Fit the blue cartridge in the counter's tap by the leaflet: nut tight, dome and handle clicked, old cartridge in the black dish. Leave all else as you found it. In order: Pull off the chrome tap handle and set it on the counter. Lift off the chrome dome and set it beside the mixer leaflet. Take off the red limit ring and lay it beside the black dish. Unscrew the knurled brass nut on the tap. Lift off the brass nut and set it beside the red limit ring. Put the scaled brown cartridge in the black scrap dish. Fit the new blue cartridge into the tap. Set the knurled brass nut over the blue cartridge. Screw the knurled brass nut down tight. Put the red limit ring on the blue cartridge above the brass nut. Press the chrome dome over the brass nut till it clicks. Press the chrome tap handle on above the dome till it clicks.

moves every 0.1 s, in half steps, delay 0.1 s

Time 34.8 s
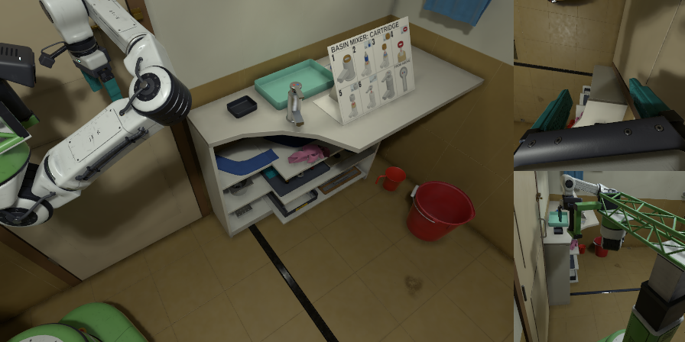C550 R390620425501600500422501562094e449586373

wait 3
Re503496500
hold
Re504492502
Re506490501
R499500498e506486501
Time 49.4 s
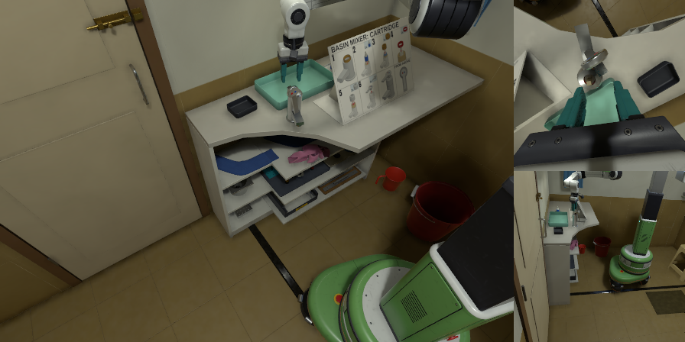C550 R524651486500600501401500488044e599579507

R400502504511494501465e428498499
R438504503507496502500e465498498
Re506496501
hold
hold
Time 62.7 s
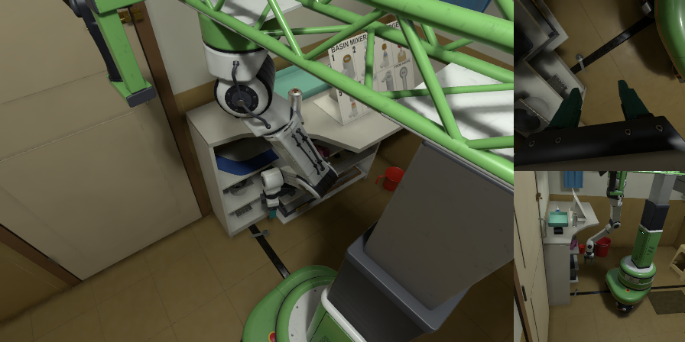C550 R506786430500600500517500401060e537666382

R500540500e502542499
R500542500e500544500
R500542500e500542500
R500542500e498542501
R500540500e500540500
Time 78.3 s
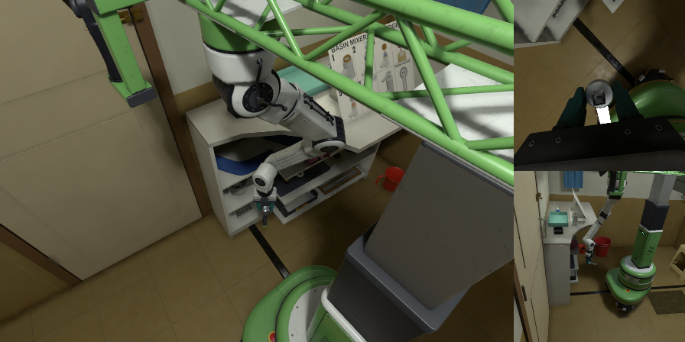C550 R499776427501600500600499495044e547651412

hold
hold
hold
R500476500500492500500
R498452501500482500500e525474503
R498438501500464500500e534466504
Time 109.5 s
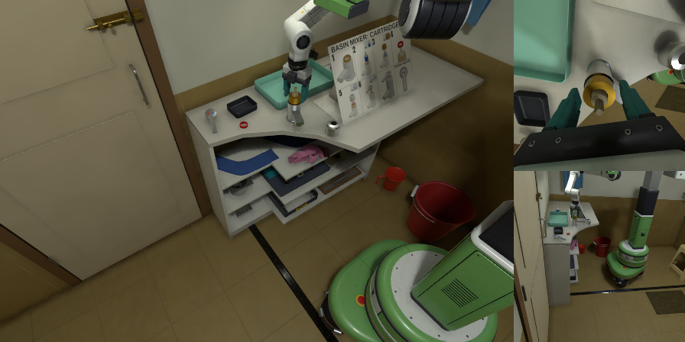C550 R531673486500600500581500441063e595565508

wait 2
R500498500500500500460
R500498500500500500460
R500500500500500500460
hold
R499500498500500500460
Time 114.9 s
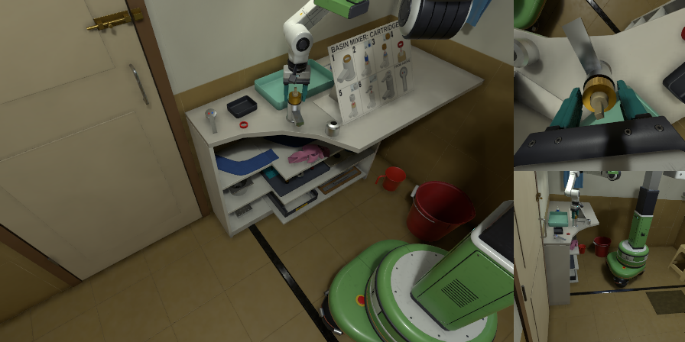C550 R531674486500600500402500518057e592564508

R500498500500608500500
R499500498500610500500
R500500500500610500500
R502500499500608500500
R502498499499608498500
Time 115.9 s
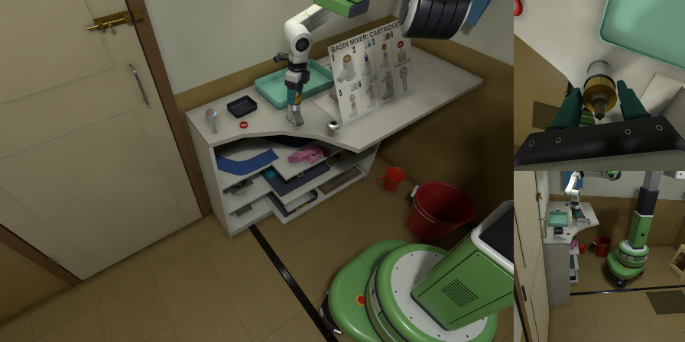C550 R531674486500600500558500581057e600575508

R500498500500610500500
R499498498500608500500
R500500500500608500500
R502500499499610498500
R500500500499610498500
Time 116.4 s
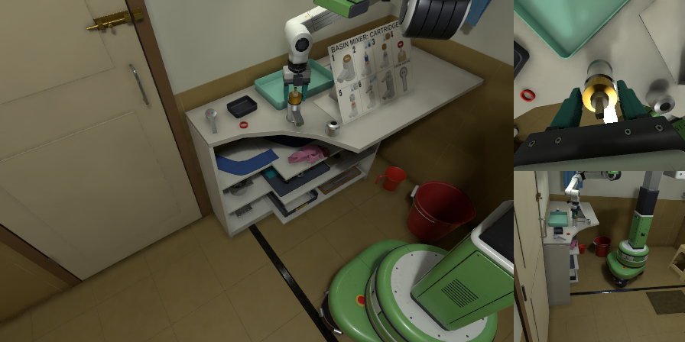C550 R531674486500600500600500494057e604582506

R500500500500598500500
R500500500500560500500
hold
hold
R500498500500500500460
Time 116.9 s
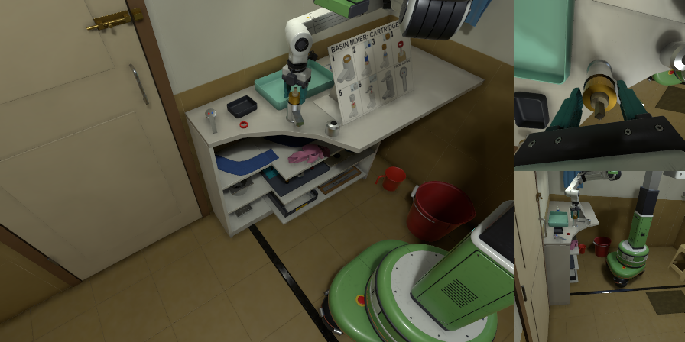C550 R531674486500600500581500441057e607588505

R500498500500500500460
R500500500500500500460
hold
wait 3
R500498497500500500460
R500498500500500500460
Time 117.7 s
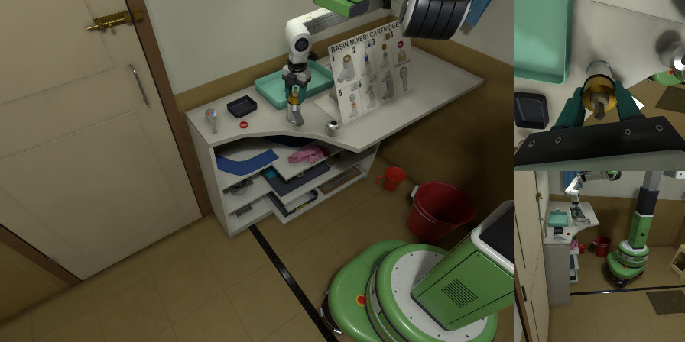C550 R531674486500600500581500441047e606588505

R500498500500500500490
R500498500500500500490
R499498498501472502490
R499498498501428502500
R499498498501400502500
R500498500501392502500
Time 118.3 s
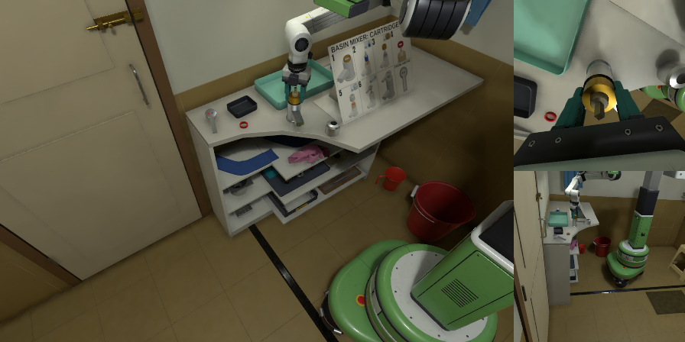C550 R531674486501600500596499471047e605586505

R500498500501390502500
R499498498501390502500
R499498498500390503500
R499498498500390503500
R499498498500392503500
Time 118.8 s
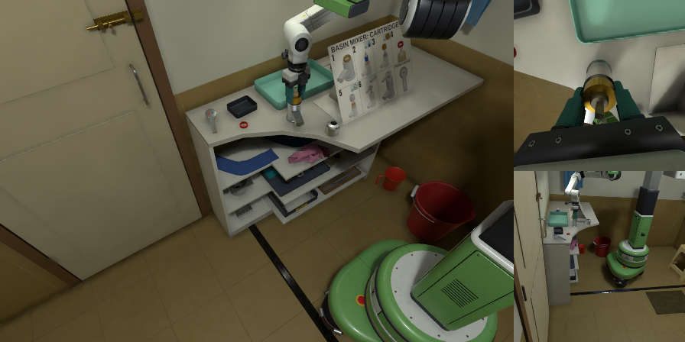C550 R531674486501600500575499566047e601577507

R499498498500392503500
R499498498500390503500
R499498498500390503500
R499498498500392503500e496486501
R499498498498392501500
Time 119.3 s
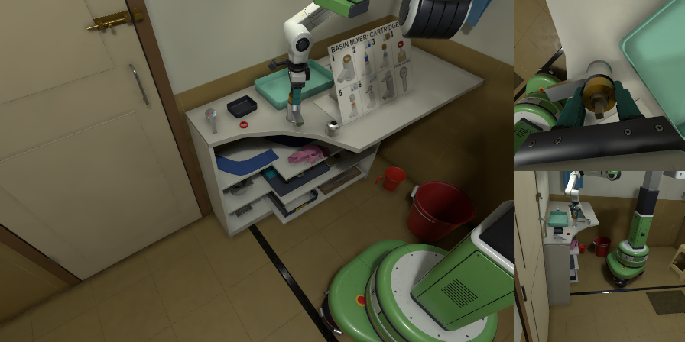C550 R531674486500600500485500599047e597571508

R499498498500390500500
R499498498500390500500
R499498498500390500500
R499498498501390502500
R499498498501392502500
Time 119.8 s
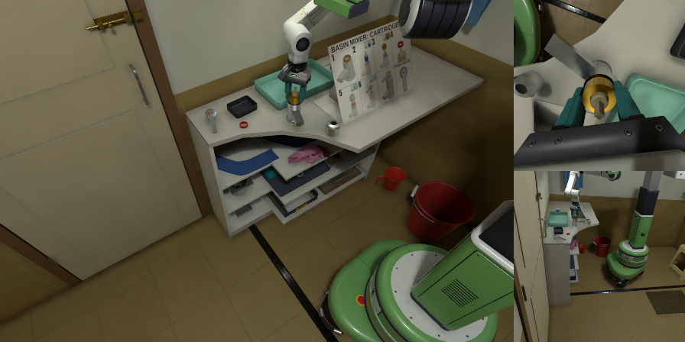C550 R531674486500600500408500540047e594566508

R499498498501392502500
R499498498500390503500
R499498498500390503500
R499498498500390503500
R499498498500392503500
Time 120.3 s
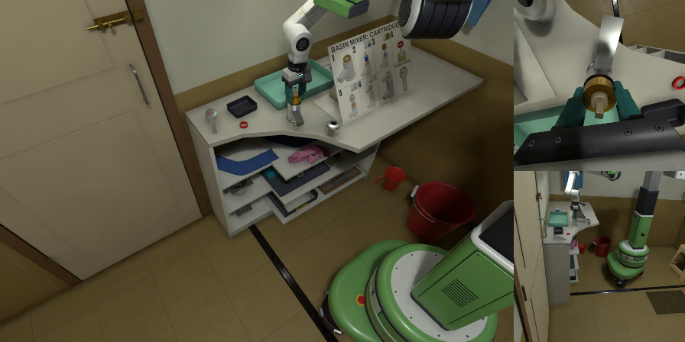C550 R531674486501600500417501444047e590562508

R499498498500420503500
R499498498498462501500
hold
hold
R499498498498500501510
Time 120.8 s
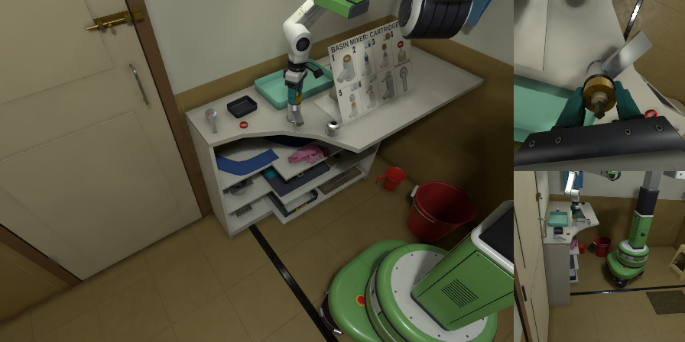C550 R531673486500600500452500412047e588560508

hold
hold
hold
hold
hold
R502500499500502500500
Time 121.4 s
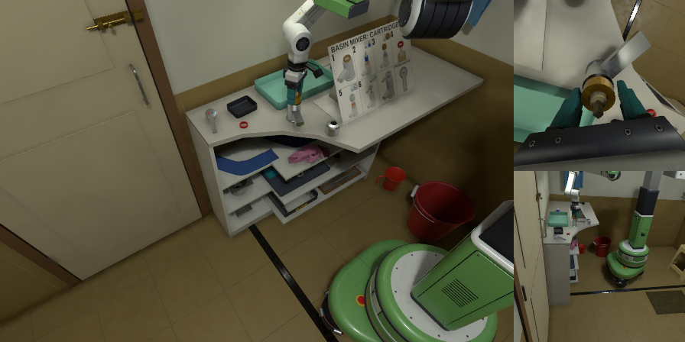C550 R531673486500600500452500412057e589560508

R502500499500528500500
R500500500500572500500
R500500500500600500500
R500500500499608498500
R501500502499608498500
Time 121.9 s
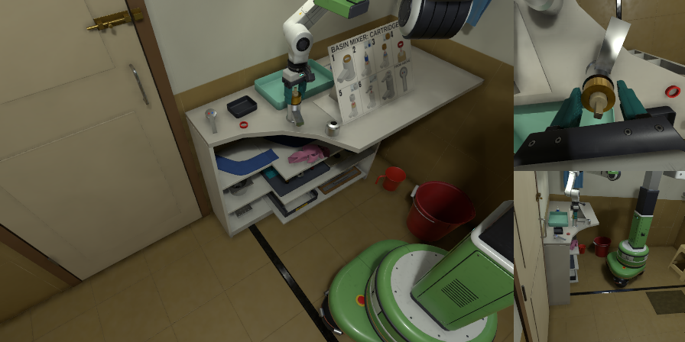C550 R531673486500600500414500450057e590561508

R501498502500608500500
R500498500500610500500
R500500497500610500500e516520500
R500500500500610500500
R500500500500608500500
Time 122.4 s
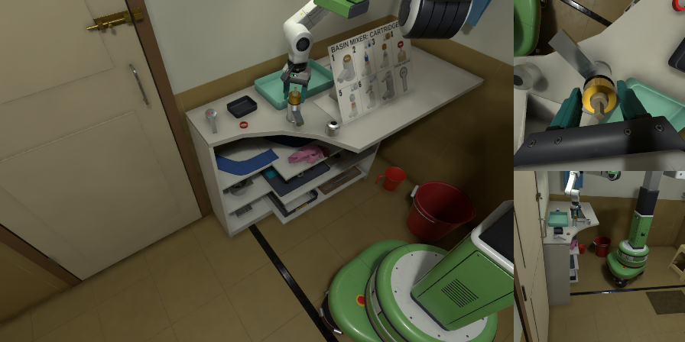C550 R531673486500600500411500546057e593565508

R500500500499608498500
R500498500499610498500
R500498500500610500500
R500500500500608500500
R500500500500608500500
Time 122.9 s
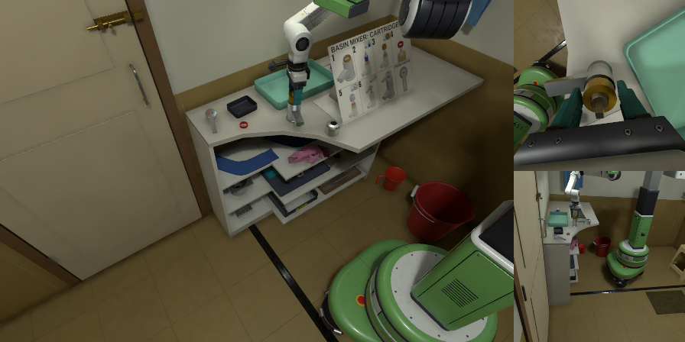C550 R531673486500600500492500600057e597570508

R502500499500610500500
R500498497500610500500
R500500500499608498500
R500500500499608498500
R501500502500610500500
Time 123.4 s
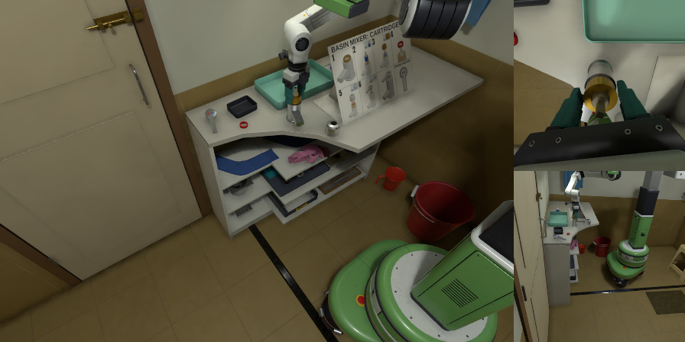C550 R531673486500600500580500560057e601576507

R500498500500610500500
R500498500500608500500
R500500500499608498500
R500500500499608498500
R500500500500582500500
